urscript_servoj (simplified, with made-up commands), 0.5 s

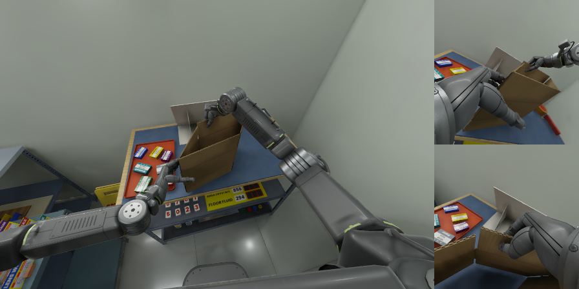R joints 59 14 -46 74 47 -70 33, 648 -7 1141, -9 34 -94, 97 24 0, 0, tips 11 26 103, 17 36 103, 4 39 103, -10 41 103, -23 43 93. L joints 43 61 -87 135 144 50 -6, 434 76 1120, 40 -88 -26, -91 -42 0, 81, tips 12 10 103, 18 -91 104, 4 -91 105, -10 -90 102, -24 -88 86. Torso joints 895. Base. Head -5 47. Camera 134 -6 1564, 67 -6 -74, -9 -100 0
right: servoj([1.0357, 0.2426, -0.7958, 1.2921, 0.8279, -1.2147, 0.5796])
right: rq_move(255)
right: set_thumb([0.011, 0.026, 0.103])
right: set_index([0.017, 0.036, 0.103])
right: set_middle([0.004, 0.039, 0.103])
right: set_ring([-0.010, 0.041, 0.103])
right: set_little([-0.023, 0.043, 0.093])
left: servoj([0.7497, 1.0600, -1.5266, 2.3588, 2.5054, 0.8700, -0.1113])
left: rq_move(0)
left: set_thumb([0.012, 0.010, 0.103])
left: set_index([0.018, -0.091, 0.104])
left: set_middle([0.004, -0.091, 0.105])
left: set_ring([-0.010, -0.090, 0.102])
left: set_little([-0.024, -0.088, 0.086])
set_torso([0.895])
set_base([0.000, 0.000, 0.0000])
set_head([-0.0914, 0.8234])

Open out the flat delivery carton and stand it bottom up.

right: servoj([1.0791, 0.1929, -0.8979, 1.2811, 0.6908, -1.2155, 0.8683])
right: set_thumb([0.017, 0.059, 0.087])
right: set_index([0.015, 0.024, 0.096])
right: set_middle([0.004, 0.032, 0.099])
right: set_ring([-0.010, 0.034, 0.101])
right: set_little([-0.021, 0.037, 0.090])
left: servoj([0.7867, 0.8287, -1.5471, 2.2960, 2.5872, 0.9495, -0.2378])
left: set_thumb([0.012, 0.011, 0.104])
left: set_index([0.017, -0.088, 0.105])
left: set_middle([0.004, -0.088, 0.105])
left: set_ring([-0.010, -0.089, 0.102])
set_base([0.000, 0.000, 0.0001])
